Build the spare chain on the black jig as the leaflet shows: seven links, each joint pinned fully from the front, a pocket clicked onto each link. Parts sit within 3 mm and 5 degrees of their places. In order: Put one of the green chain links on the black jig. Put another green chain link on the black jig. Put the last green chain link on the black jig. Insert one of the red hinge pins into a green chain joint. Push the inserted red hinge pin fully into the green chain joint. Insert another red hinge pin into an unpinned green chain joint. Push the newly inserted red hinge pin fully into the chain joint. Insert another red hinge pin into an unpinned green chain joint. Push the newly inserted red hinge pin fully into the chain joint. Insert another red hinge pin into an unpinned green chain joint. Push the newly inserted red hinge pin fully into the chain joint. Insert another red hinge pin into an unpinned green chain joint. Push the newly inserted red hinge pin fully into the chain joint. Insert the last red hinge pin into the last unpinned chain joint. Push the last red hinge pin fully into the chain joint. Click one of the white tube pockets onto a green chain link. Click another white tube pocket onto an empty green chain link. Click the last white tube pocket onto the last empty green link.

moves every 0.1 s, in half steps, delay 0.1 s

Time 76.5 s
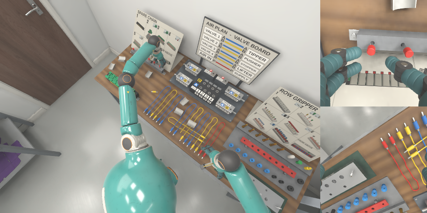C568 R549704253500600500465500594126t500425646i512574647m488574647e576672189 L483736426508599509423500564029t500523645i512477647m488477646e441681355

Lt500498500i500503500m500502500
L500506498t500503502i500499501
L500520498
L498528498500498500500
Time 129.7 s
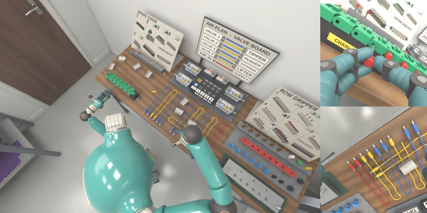C568 R519704276500600500465500594126t500425646i512574647m488574647e546672211 L390747374560505580570449450000t500507645i512490647m488491646e408781289

L502500502
L503502505500498500500
L505502505
L505500505
L505500505
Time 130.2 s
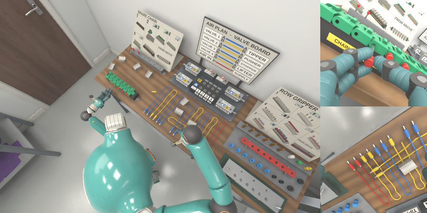C568 R519704276500600500465500594126t500425646i512574647m488574647e546672211 L391747376559505580571449451000t500507645i512490647m488491646e409782290

L505500505
hold
hold
hold
L506500508
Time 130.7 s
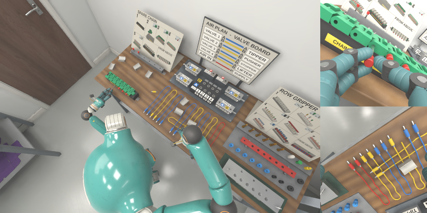C568 R519704276500600500465500594126t500425646i512574647m488574647e546672211 L392747376559505580571449451000t500507645i512490647m488491646e409782290

L511500515e498500500
L516500520
L519500523
L523500526e503502507
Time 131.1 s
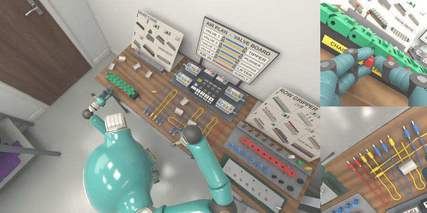C568 R519704276500600500465500594126t500425646i512574647m488574647e546672211 L395747380559505580571449451000t500507645i512490647m488491646e410782291

L521500525e501500504
L516500518
L511500513
hold
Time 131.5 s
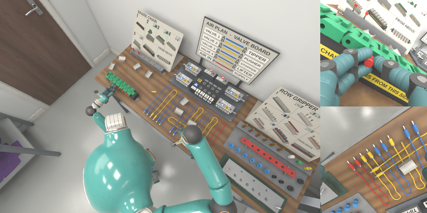C568 R519704276500600500465500594126t500425646i512574647m488574647e546672211 L399747385559505580571449451000t500507645i512490647m488491646e410782292

hold
L500500500t500494498
Lt500500499i500501499m500500499
Lt500510501i500492500m500491501
Lt500517501i500486500m500485501
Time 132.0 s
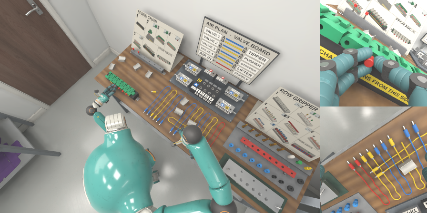C568 R519704276500600500465500594126t500425646i512574647m488574647e546672211 L399747385559505580571449451003t500509644i512489646m488489646e410782292

Lt500518501i500485500m500485501
Lt500516501i500490500
L500500500t500511500i500496500m500496500
L500500498m500499500
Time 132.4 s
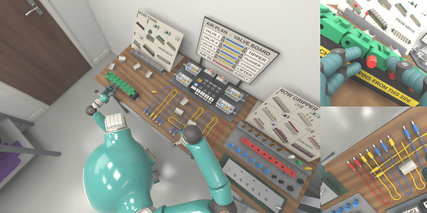C568 R519704276500600500465500594126t500425646i512574647m488574647e546672211 L399747385559505580571449451036t500529645i512475646m488475647e410782292

L494500492t500499500
L489500487t500496500
L489500485
L490500488
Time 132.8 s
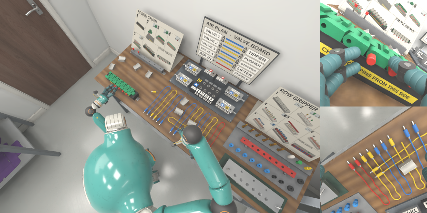C568 R519704276500600500465500594126t500425646i512574647m488574647e546672211 L397747383559505580571449451035t500528645i512475646m488475647e410782291

L493500494
hold
L500500500
hold
L505500497
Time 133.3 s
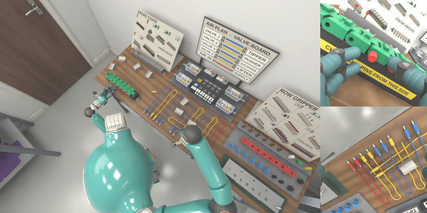C568 R519704276500600500465500594126t500425646i512574647m488574647e546672211 L396747382559505580571449451034t500526645i512475646m488475647e409782290

L518500482e532506505
L530498468500502502500e553510510
L527498481e539506511
L514500501
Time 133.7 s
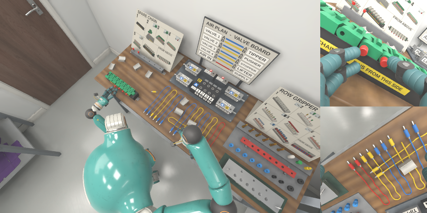C568 R519704276500600500465500594126t500425646i512574647m488574647e546672211 L400747377560505580571450451034t500526645i512475646m488475647e417783291

L504502509
L500502510
L504500509
L506500508
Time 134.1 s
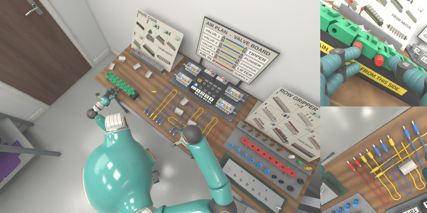C568 R519704276500600500465500594126t500425646i512574647m488574647e546672211 L402747379560506580571450450034t500526645i512475646m488475647e417783293

L507500506
hold
Li500500501
hold
L503496503t500497500i500503501m500504500
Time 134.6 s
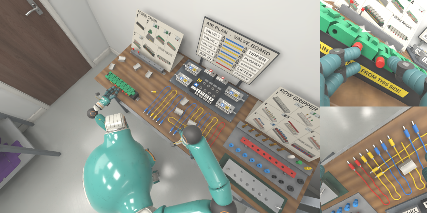C568 R519704276500600500465500594126t500425646i512574647m488574647e546672211 L402747379559506580571450451034t500526645i512475646m488475647e417783292

L495484493t500496500
L487468485498500498500t500499500i500501500m500501500e462494485
L494444501485500493500t500494499i500505499m500505499e431490495
L511428525472498486500t500487496i500510497m500511497
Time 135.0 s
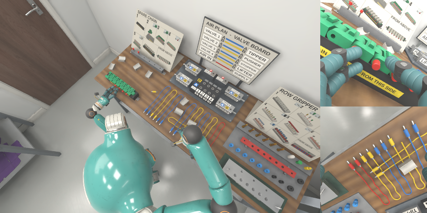C568 R519704276500600500465500594126t500425646i512574647m488574647e546672211 L400742378559507580571448452029t500524645i512477646m488478647e409782291

L525444553456494476500t500499500i500501500m500502500
L532470569442490468500i500498501m500497501e426480584
L534484575436484467500e437474597
L536492576436480467500e449468601
